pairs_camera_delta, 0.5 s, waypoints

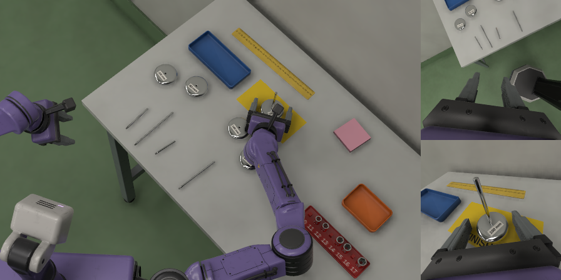R 176 -91 1993, 21 -56 80, 96 26 -8, 90. L -350 -24 1695, 32 17 93, 13 97 -22, 49. Camera 2643, 4 -41 -91

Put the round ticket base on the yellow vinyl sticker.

R: position x=-5 y=+10 z=-33 rotation rx=-0.9 ry=-0.3 rz=+0.2 | L: position x=+0 y=+0 z=+0
